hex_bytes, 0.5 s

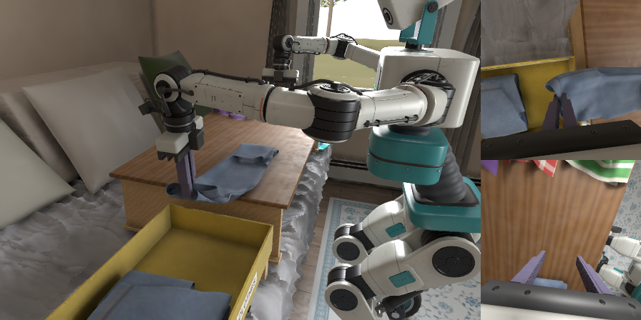R 145 334 1251, -5 99 -17, 95 0 -31, 79. L -114 374 700, 5 99 16, 31 -16 94, 8. Base. Camera 1184, 1 39 92, 100 -2 0

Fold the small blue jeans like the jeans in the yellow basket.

80080080080080080062C85A50367E70B7E27FDF51800800800
